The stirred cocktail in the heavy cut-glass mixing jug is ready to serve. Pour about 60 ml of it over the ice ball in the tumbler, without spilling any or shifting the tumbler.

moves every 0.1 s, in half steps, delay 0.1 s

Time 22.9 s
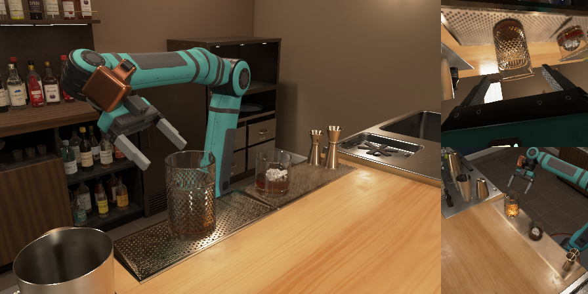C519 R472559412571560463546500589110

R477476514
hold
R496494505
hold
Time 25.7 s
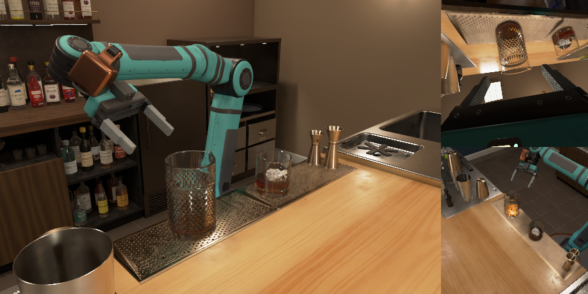C519 R467554416572560464545500589110

done
